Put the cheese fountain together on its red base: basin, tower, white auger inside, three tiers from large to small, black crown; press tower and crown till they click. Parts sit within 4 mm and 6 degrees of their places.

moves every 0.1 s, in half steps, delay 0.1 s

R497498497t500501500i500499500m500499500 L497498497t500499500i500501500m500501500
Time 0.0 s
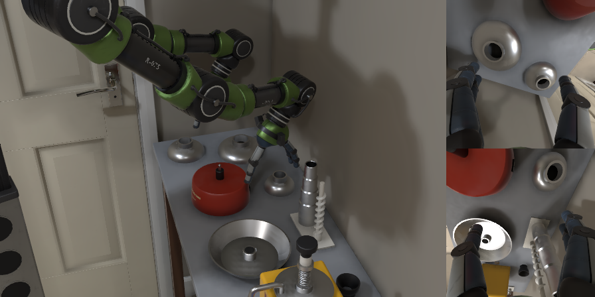C534 R525738577500600500586500551126t500425646i512574647m488574647e480653530 L489738646500600500414500449126t500575645i512426647m488426647e434652614

R501500503508494495500t500509500i500491500m500491500 L503506510502508490500t500491500i500509500m500509500
R509504510521486484500t500512500i500488500m500488500 L512520530506518474500t500488500i500512500m500512500
R513504516534472472500t500511500i500489500m500489500 L520532553509534459500t500489500i500511500m500511500
R513498518543460465500t500510499i500490499m500490499 L527540568514550446500t500489500i500511500m500511500
R506492511545448460500t500511500i500489500m500489500 L529538571518564443500t500489500i500511500m500511500
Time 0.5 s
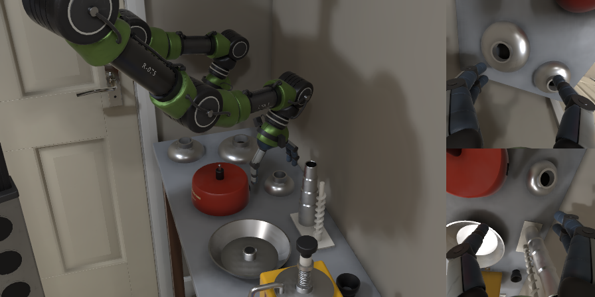C534 R527739579508599511581487557107t500437646i512561647m488561647e477657526 L492742651513599501410512458108t500563646i512438647m488438647e432654614

R499486504542438456500t500511500i500489500m500489500 L531532565523572445500t500489500i500511500m500511500
R491482495538432457500t500512500i500488500m500488500 L529524554527578451500t500489500i500511500m500511500
R482480487531426458500t500511500i500489500m500489500 L525520540532582456500t500496500i500503500m500503500
R475482475522424459500t500511500i500489500m500489500 L522516528535584464500t500481499i500515500m500515500
R468488466513420460500t500506500i500496500m500496500 L521512517537586471500t500499500i500501500m500501500
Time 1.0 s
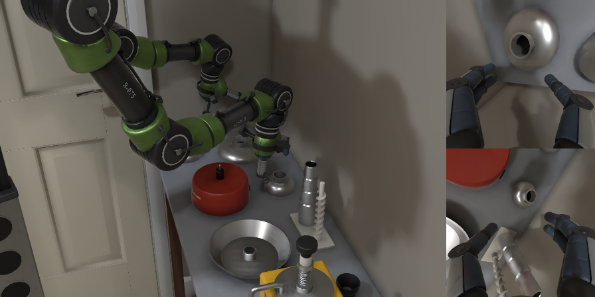C534 R527736580521588543544452576074t500454646i512545647m488545647e461671512 L498748663547588500412546508081t500550646i512451647m488451647e422660613

R463494456506420462500t500520497i500485498m500485498 L520510503539586476500t500482498i500515499m500515499
R460500448498418465500t500505499i500496499m500496499 L518510492541586482500t500505500i500498500m500498500
R459508439491418467500t500520496i500483498m500483498 L518508481542586486500
R457516432484418470500t500492501i500504501m500504501 L517508472543586489500i500494500m500494500
R458526424477420472500t500492501 L518506464543584493500
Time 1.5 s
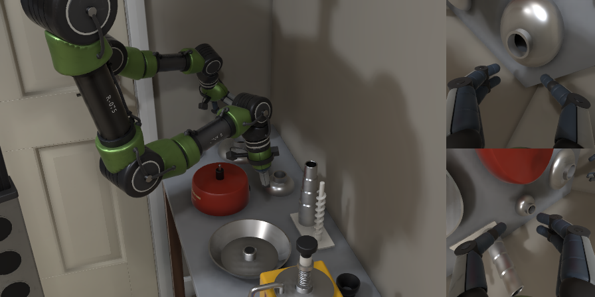C534 R520735572514582555487446583043t500471644i512531646m488531646e447677498 L503750663557582492440548565069t500544646i512457647m488457647e416666609

R461532418471422474500 L518506460546582496500
R463538413466424476500 L516506457544574497500
R467542408462424481500 L515506461537564497500
R471546403459426484500 L510504469528546500500
R476550401456428487500 L507502481517528500500
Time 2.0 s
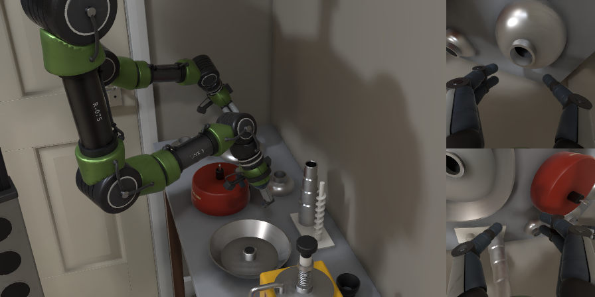C534 R513742556502591542438468572061t500460645i512538647m488538647e437679488 L506751655553584486483526595074t500546646i512455647m488455647e411670603

R480550400455432489500
R484550402454434491500
R488544410455442494500 L498498499
R491538422461450496500
R494526444471464497500
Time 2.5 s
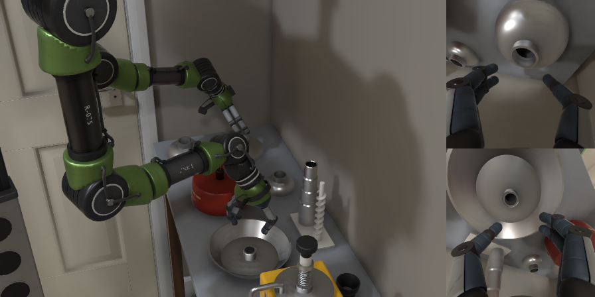C534 R509752537496599513411490544061t500460645i512538647m488538647e431679483 L507752654551585486491521597074t500546646i512455647m488455647e411670601

R496514466
hold
hold
R499500497
hold
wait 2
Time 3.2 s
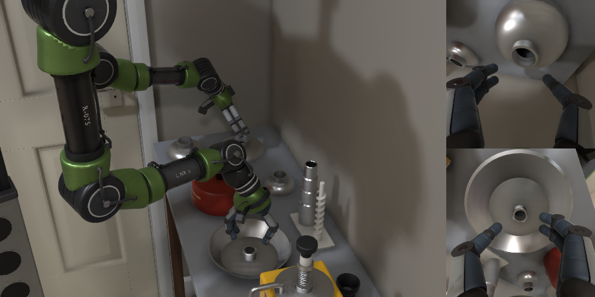C534 R509755531495600502406495533061t500460645i512538647m488538647e429679482 L507752654551585486491521597074t500546646i512455647m488455647e411670601

hold
hold
R498498499 L497498497
L497496497
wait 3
R498502499t500501500i500499500m500499500
R498514499t500505500i500495500m500495500
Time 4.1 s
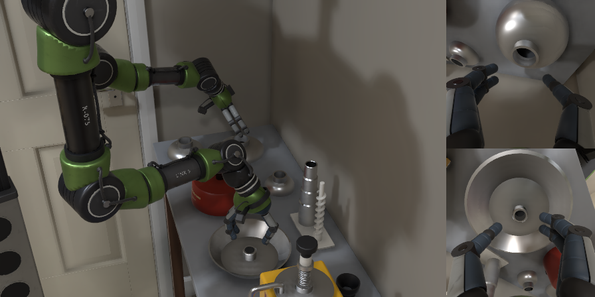C534 R509755531495600502406495533061t500460645i512538647m488538647e429679482 L506751654551585486491521597074t500546646i512455647m488455647e410670601

R499530502498500499500
R499546502t500505500i500495500m500495500
R499556502t500505500i500495500m500495500
R500556500t500505500i500495500m500495500
R498550499t500505500i500495500m500495500
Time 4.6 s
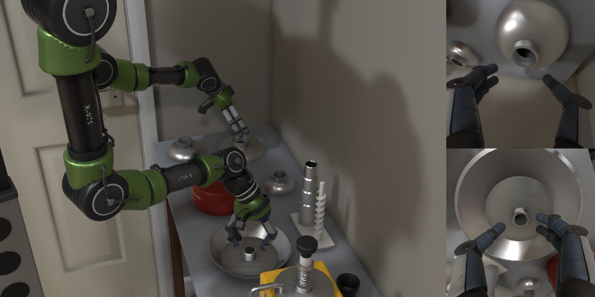C534 R509762531495600501406495533049t500466645i512532647m488532647e431679483 L506751654551585486491521597074t500546646i512455647m488455647e410670601

R499534497t500505500i500495500m500495500
Rt500505500i500494500m500494500
Rt500505500i500494500m500494500
Rt500505500i500494500m500494500
R498500499t500505500i500494500m500494500
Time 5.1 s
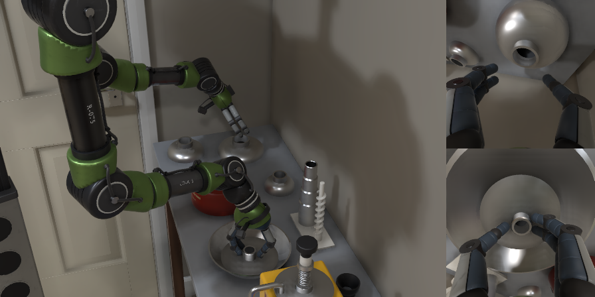C534 R509767531496600501406495533034t500474645i512525647m488525647e433679485 L507751654551585486491521597074t500546646i512455647m488455647e410670601

Rt500505500i500494500m500494500
Rt500502500i500499499m500499499
Rt500510497i500491497m500491497
Rt500521491i500483493m500483493
Rt500529486i500477491m500476491
R498498499
Ri500477491
hold
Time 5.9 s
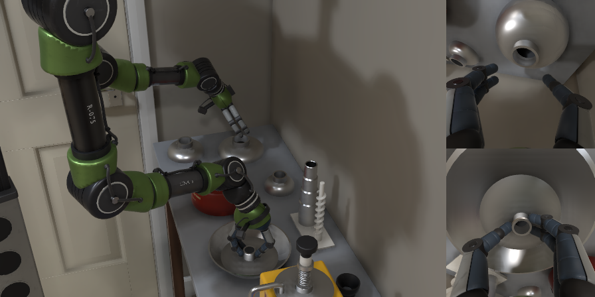C534 R509768531495600501406495533025t500479644i512521646m488521646e433679485 L507751654551585486491521597074t500546646i512455647m488455647e410670601

hold
hold
R498496499
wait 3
R498476499
R498452499
R498422506
R495402513
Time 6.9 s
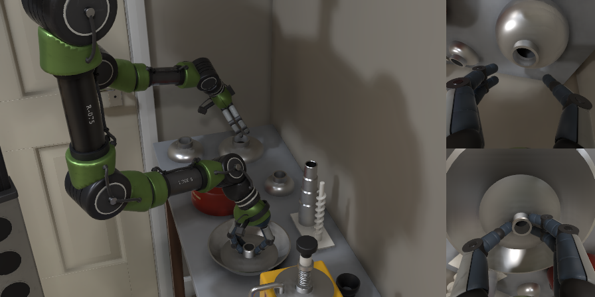C534 R509764531496600501406495533025t500479644i512521646m488521646e432679484 L507751654551585486491521597074t500546646i512455647m488455647e410670601

R487394540
R477394566
R470402596
R465412613
R462422622
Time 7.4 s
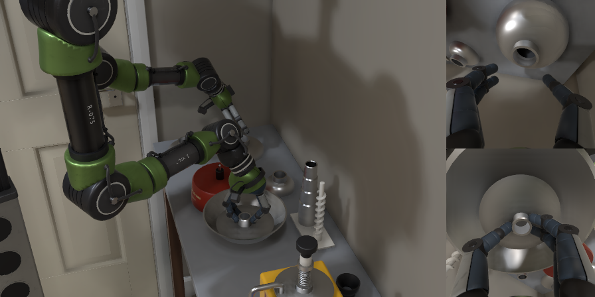C534 R506745541496600501406496533025t500479644i512521646m488521646e431679484 L506751654551585487491521597074t500546646i512455647m488455647e410670601

R460428628
R458434632
R457440634
R457448635
R457456635
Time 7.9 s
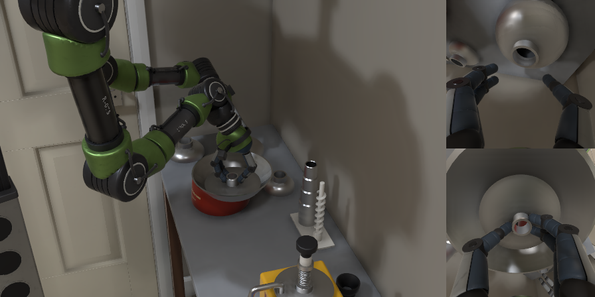C534 R499732566496600501406496533025t500479644i512521646m488521646e439678495 L507751654551585487491521597074t500546646i512455647m488455647e410670601

R457474629
R461494618
R471518587t500526488m500476490
R480532557502498501500
R490530526
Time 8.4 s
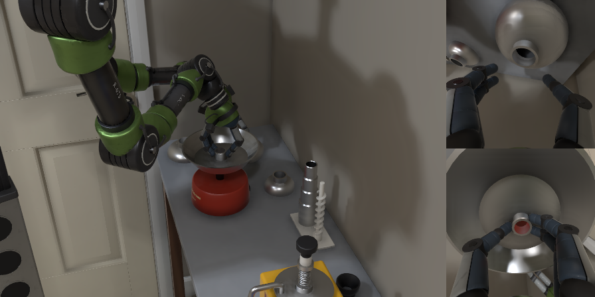C534 R491730589496600501406496533025t500479644i512521646m488521646e444674513 L506752654551585486491521597074t500546646i512455647m488455647e410670601

hold
R497506501502500501500
hold
hold
R499496497
hold
